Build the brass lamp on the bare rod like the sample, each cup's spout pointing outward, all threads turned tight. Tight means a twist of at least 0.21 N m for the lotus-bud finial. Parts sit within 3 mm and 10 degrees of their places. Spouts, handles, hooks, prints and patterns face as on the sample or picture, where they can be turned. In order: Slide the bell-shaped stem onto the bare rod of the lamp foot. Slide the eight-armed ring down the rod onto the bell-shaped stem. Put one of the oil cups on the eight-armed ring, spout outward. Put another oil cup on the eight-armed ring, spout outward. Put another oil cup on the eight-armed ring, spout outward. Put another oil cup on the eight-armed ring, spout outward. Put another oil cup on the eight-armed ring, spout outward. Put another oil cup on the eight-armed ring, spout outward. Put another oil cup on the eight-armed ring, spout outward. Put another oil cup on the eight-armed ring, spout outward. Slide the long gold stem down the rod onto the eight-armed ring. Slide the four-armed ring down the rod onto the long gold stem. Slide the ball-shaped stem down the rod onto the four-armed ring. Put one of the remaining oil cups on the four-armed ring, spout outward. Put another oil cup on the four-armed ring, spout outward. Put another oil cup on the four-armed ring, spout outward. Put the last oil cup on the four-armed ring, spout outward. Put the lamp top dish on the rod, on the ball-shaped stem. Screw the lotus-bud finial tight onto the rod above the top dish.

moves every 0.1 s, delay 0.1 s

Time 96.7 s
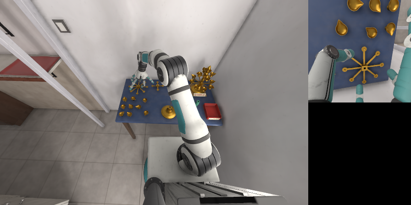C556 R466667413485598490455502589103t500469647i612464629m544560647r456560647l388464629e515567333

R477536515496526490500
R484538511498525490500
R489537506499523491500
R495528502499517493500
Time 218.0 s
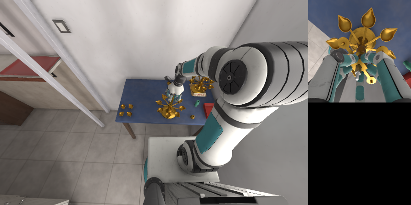C556 R534652364491600500597509477027t500482646i516494646m513519646r487519645l479492647e545526286

R501509498t500521486i470510479r511472482l532516476
R501503499
hold
hold
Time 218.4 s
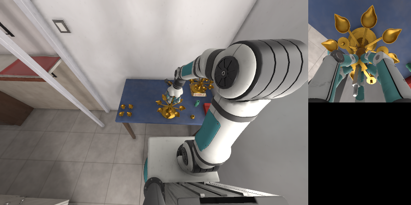C556 R534656364491600500597509477027t500482645i516494646m513519646r487519645l479492647e545526288

R501500499t500511494i484506491m492485492r507486493l518509490
Rt500501500i499500500m500499500r500499500l501500500
Rt500499500i501500500m501500500r500501500l499500500
Rm501500500r499500500
Rt500500499i500500499m500500499r499500499l500500499
Rt500500499i500499499m500501499r499501499l500500499
Rt500495500i505498500m503504500r497504500l496499500
Rt500491500i510497499m505506500r494506500l494499499
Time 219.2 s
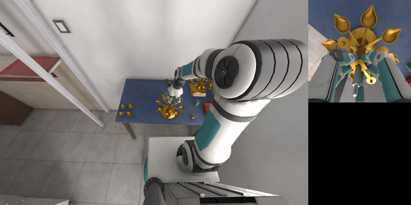C556 R534656364491600500597509477032t500479646i519493646m515522646r486522645l476491647e545526288

Rt500490501i510497500m504504501r496504501l495499500
Ri506499501m501501501r498501501l498500500
Rt500499501i502500501m499499501r500499501
Rm499498500l501501500
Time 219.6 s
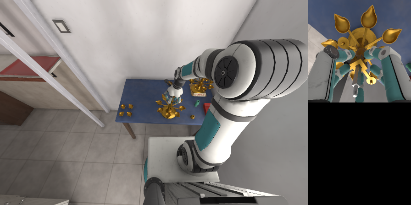C556 R534656364490600500597509477046t500470646i528491647m518526647r482526646l471490647e545526288

Rm499498500r501498500
Rt500501500r501498500
hold
R501496499t500497500i503499500m502503500r498502500l497499500
R501488499t500492500i507498500m504506500r496506500l493498500
R502479499t500490500i509497500m506508500r494508500l490497500
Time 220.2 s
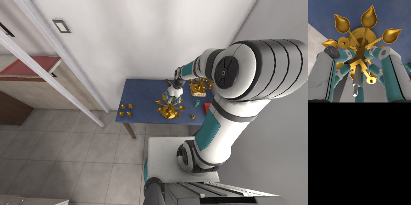C556 R534655364490600500597509477046t500469647i529490647m518525647r482525647l471491647e545526286

R503471499500501500500
R506465497500502499500
R511461496500502499500i502499500r499502500l498499500
R518467494500502499500
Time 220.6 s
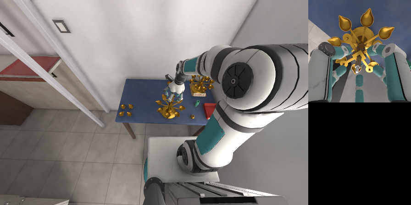C556 R535642364491600501596508475063t500460647i537488647m523532647r477532647l462488647e546524276

R526480492499502499500
R532497490499502499500
R538513488499502499500
R540525487500502498500
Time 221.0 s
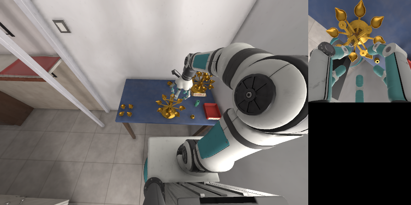C556 R547636360493600500596507472064t500460647i538487647m523532647r477532647l462488647e547523272

R540532488500502498500
R538535489500503498500
R537537489500503498500
R535539489500502498500
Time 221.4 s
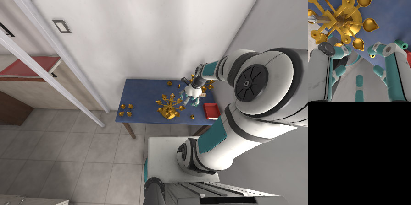C556 R564650355495600500595505468064t500460647i538487647m523532647r477532647l462488647e550524279

R533541489500502498500
R531542490500503497500
R528544491500503497500
R522544493500502498500
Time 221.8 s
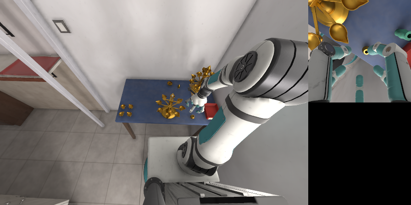C556 R579669351497600500594502465064t500460647i538487647m523532647r477532647l462488647e558529293

R516542495500502498500
R510535496501502498500
R505525498
R501514499
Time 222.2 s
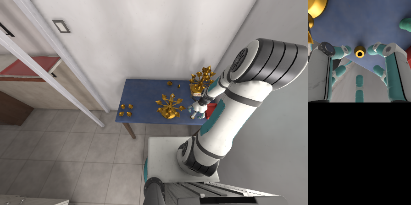C556 R585686349499600500592501462064t500460647i538487647m523532647r477532647l462488647e565535304

R500505499
hold
R500499499500501500500
hold
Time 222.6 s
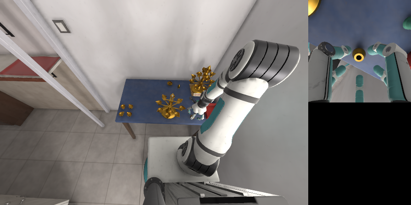C556 R585689349500600500592500462064t500460647i538487647m523532647r477532647l462488647e566536306

hold
R500506499t500504500i496502500m497496500r502497500l504501500
R500514499t500506500i495502500m497495500r503496500l505502500
R499519499t500506500i495502500m497495500r503496500
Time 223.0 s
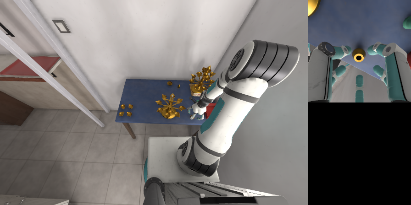C556 R585691349500600500592500461060t500462647i536488647m522531647r477531647l464488647e567538308

R499520499500499499500t500506500i494502500m496495500r503496500l505502500
R500517499t500506500i494502500m496495500r503496500l505501500
R500512499t500506500i494502500m496495500r503496500l505501500
R500506499t500506500i494502500m496495500r503496500l505501500
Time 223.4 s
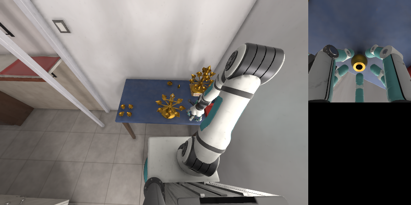C556 R585699349500600500593500462046t500470647i529490647m518525647r481526647l469490647e569543314

Rt500506500i494502500m496495500r503496500l505502500
Rt500506500i494502500m496495500r503496500l505502500
Rt500500499i494502500m496495500r503496500l505502500
Rt500499499i494502499m499499499r503496500l505502500
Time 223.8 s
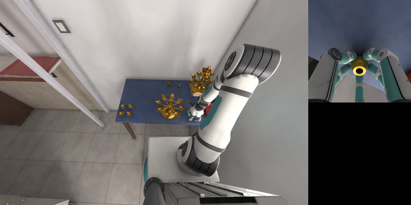C556 R585700349500600500593500462035t500476648i523493647m514520648r484522647l475492647e569543315

Rt500504499i497501499m498497498r501498499l502501499
Rt500510497i490504494m493490494r506492495l510503495
Rt500515494i482506490m488483490r510486491l517506491
Rt500517492i478507487m486480487r513481488l522507488
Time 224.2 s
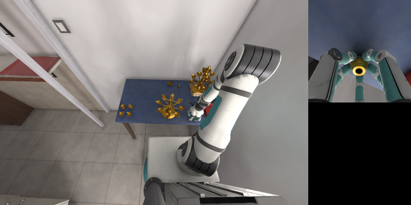C556 R585700349500600500593500462032t500477647i520493647m513519647r485521647l476492647e569543315

Ri479507488
R500497499t500516492i480507488
R500492499
R500485499
